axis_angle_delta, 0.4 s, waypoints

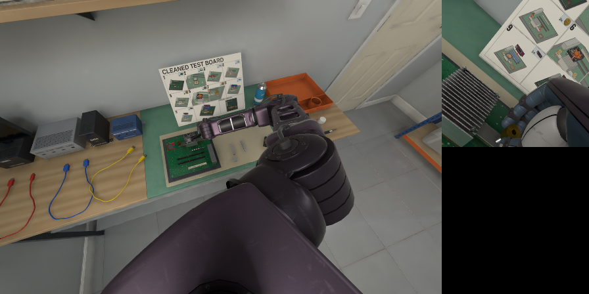R 468 -246 68, 3 4 -100, 91 -41 1, 9, tips 12 28 104, 20 49 106, 5 51 105, -9 36 47, -18 35 42. Base. Head -42 62. Camera 99 -46 702, 35 -31 -88, -67 -74 0

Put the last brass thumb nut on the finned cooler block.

position: 0.0 0.0 -0.4; gripper: 0.0; thumb: 0.3 1.7 -0.6; index: -0.2 -1.0 -0.4; middle: 0.0 -0.8 -0.4; ring: 0.0 -0.1 0.0; little: 0.0 0.0 0.0
base: 0.0 0.0 0.0
